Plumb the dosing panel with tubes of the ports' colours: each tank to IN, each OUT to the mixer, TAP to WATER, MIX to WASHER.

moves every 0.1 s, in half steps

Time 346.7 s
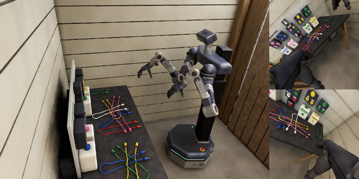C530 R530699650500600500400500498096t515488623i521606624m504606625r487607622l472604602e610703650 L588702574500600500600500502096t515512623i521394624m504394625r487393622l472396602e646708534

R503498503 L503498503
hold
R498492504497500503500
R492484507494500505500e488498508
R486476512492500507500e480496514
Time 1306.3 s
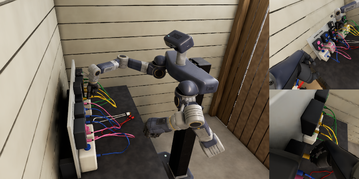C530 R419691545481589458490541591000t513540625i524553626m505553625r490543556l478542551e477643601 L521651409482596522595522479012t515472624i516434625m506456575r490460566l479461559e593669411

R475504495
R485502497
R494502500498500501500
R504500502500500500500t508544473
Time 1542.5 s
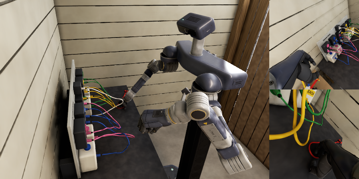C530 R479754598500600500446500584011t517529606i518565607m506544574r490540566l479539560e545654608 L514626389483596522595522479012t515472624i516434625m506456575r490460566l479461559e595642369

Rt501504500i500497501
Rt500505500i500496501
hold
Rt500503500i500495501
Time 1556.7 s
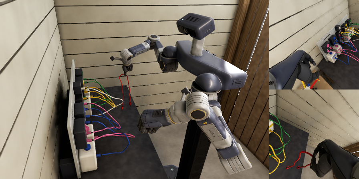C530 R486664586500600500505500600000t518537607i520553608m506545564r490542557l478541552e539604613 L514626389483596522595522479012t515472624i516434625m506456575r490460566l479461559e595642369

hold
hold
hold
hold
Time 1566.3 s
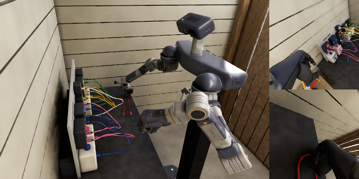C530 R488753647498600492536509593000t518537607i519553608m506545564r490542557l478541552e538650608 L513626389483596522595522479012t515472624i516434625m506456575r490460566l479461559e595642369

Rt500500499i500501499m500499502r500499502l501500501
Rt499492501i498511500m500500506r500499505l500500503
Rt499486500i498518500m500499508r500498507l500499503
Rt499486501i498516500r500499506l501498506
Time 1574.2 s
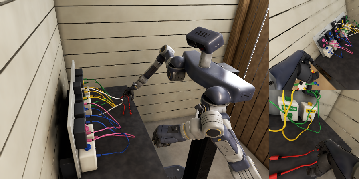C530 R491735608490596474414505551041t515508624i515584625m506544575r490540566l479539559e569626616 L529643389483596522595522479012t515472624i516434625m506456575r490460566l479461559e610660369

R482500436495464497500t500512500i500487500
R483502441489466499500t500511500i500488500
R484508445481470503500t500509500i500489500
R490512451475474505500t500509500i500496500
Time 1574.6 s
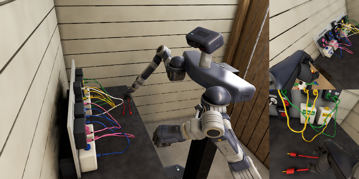C530 R487737594497593462404509528021t515521624i515569625m507544574r490540566l479539559e562626616 L529643388483596522595522480012t515472624i516434625m506456575r490460566l479461559e610660369

R490514458473476505500t500508500i500496500
R493514464470480505500t500503499i500495499m500500499e491546502
R494516466469482503500t500501500i500498500m500499500e494554502
R495512473474486501500t500504499i500496499e490542501
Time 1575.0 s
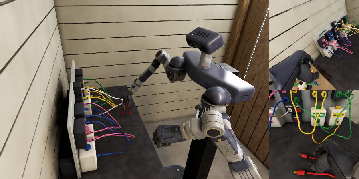C530 R486739585502582443401510511014t515526624i516565625m507543574r490540566l479539559e560636616 L529643389483596522595522480012t515472624i516434625m506456575r490460566l479461559e610660369

R498510483483490502500t500512497i501490497m500500497r500501498l500500498
R502506490490496501500t500501500i500499500m499500500r500500501l501500500
Rt500505499i500495499m500500499r500500499l500500499 L503498500
Rt500495502i499507502m500500502r500500501l500500501
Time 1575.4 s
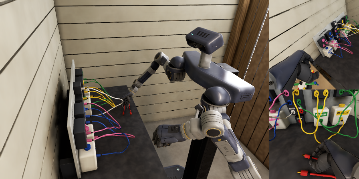C530 R486740583504578438401511507005t515532623i516560624m506543573r490540565l479539559e559640616 L529643389483596522595522480012t515472624i516434625m506456575r490460566l479461559e610660369

R501498502
R500500500
R499504496498500504500
R498510489498498507500
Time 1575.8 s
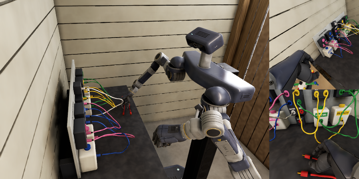C530 R485741583503578437401509507012t515528624i515566625m506543574r490540566l479539559e559641616 L529643389483596522595522479012t515472624i516434625m506456575r490460566l479461559e610660369

R494518481499496511500
R492524475497496515500t500499500
R495524478496498511500
R495522485498500507500
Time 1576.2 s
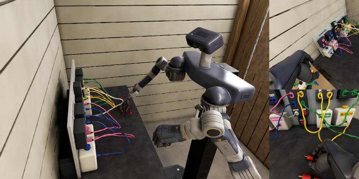C530 R483746578498577436400501505012t515528624i515566625m506543574r490540566l479539559e562651615 L529643389483596522595522479012t515472624i516434625m506456575r490460566l479461559e610660369

R495520488
R498518491
R499512496
R502506499
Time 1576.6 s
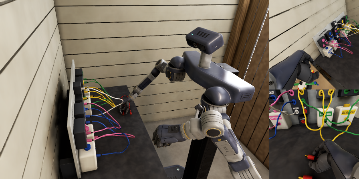C530 R482750577497577436400500505012t515528624i515566625m506543574r490540566l479539559e561655614 L529643389483596522595522479012t515472624i516434625m506456575r490460566l479461559e610660369

R502502499
Rt499504500i500496500
Rt499505500
Ri500495500
Rt499505500i500495500
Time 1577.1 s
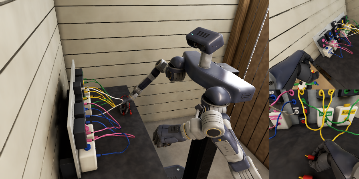C530 R482750577497577436400500505007t516531625i515562625m506543574r490540566l479539559e561655614 L529643389483596522595522479012t515472624i516434625m506456575r490460566l479461559e610660369

Rt499505500i501495500
Rt499505500i501495500
Rt499506498i501495498
Rt500513495i502488495m500500497r500500498l500500498
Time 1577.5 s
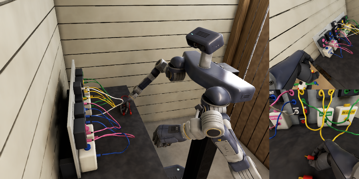C530 R482750577497577436400500505005t516532625i516560626m506543574r490540566l479539559e561655614 L529643389483596522595522479012t515472624i516434625m506456575r490460566l479461559e610660369

Rt501520492i503482492r500500497l501500497
Rt501521492i503482492m500500497
Rt500514496i502488496m500500497r500500497l501501497
Rt499508498i501493498m500500497r500500497
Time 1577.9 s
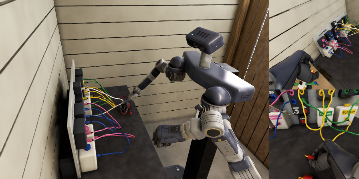C530 R482750576497577436400500505003t517534624i516559625m507544571r490540563l479539556e561655614 L529643389483596522595522480012t515472624i516434625m506456575r490460566l479461559e610660369

Rm500500497l500500498
R502496499m500500497r500500497l500500498
R503492497i501491497m500500497l500500498
R502486493500502497500
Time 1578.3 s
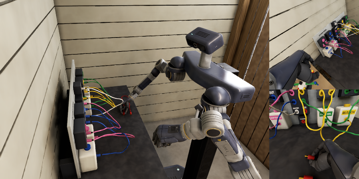C530 R482749576497577436400500505004t515533624i516559625m507544567r490540559l479540553e561655615 L529643389483596522595522480012t515472624i516434625m506456575r490460566l479461559e610660369

R502478487499506493500t501509497m500500497r500501498l500501498
R500474482498508489500
R502474477498510486500
R502480480498510486500i501492498m500501498r499501499l500501499
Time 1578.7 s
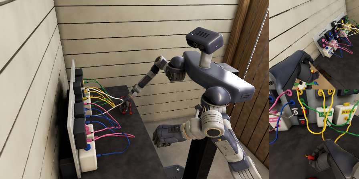C530 R482745573499576435401507509004t516533624i516559625m507544564r490541557l479541552e559647615 L529643389483596522595522479012t515472624i516434625m506456575r490460566l479461559e610660369

R501488486498508489500
R501494492499504493500
Rr500501499
hold
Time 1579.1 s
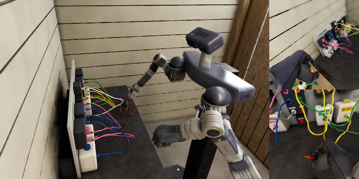C530 R482743570501576435402514514004t516534624i516560626m507545563r490542556l478542551e556643615 L529643389483596522595522479012t515472624i516434625m506456575r490460566l479461559e610660369

hold
R500498494500504500500
R501496486500510500500
R500494479502518499500
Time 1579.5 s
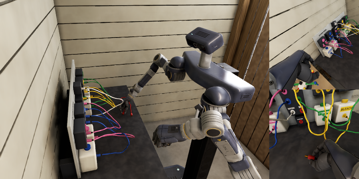C530 R482743569499576435403514518004t516534624i516560626m507545563r490542556l478542551e557644615 L529643389483596522595522479012t515472624i516434625m506456575r490460566l479461559e610660369

R499494472500522497500
R497494469499524496500
R497496471500524494500
R496496474499524496500
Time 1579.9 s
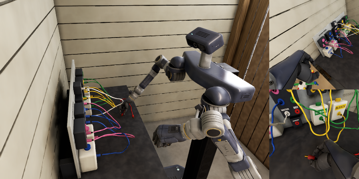C530 R481742562489576436409518537004t516534624i516560626m507545563r490542556l478542551e560647616 L529643389483596522595522480012t515472624i516434625m506456575r490460566l479461559e610660369

R496496474498522494500
R495496475496522493500
R493496477496522493500t502508498
R493498480495522491500
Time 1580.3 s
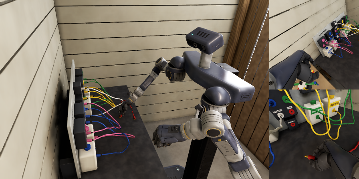C530 R479741557483575436417524551004t516534624i516560626m507545563r490542556l478542551e561652615 L529643389483596522595522479012t515472624i516434625m506456575r490460566l479461559e610660369

R492498481494522490500
R491498484492520488500
R493498485491518489500
R491498487491518489500
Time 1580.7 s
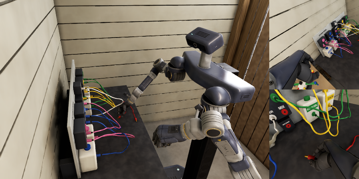C530 R477741554480573435427533560004t516533624i516560626m507545563r490542556l478542551e557654614 L529643389483596522595522480012t515472624i516434625m506456575r490460566l479461559e610660369

R492500488490518488500e471492493
R491500489487518488500
R491500489487516488500
R490500488488516489500
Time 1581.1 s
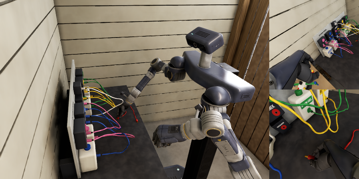C530 R474741550477569431441546566004t516533624i516560626m507545563r490542556l478542551e551652612 L529643389483596522595522479012t515472624i516434625m506456575r490460566l479461559e610660369

R487498488488518489500
R485498489488518489500
R481498487488518489500
R471496485488520492500e470504486
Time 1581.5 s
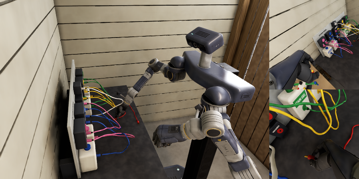C530 R470741547473564428454557568004t516533624i516560626m507545563r490542556l478542551e546653610 L529643389483596522595522480012t515472624i516434625m506456575r490460566l479461559e610660369

R464494483491520492500t500509498i502490497
R457490481493518495500
R453490479496516495500
R450490482497516497500e458504475
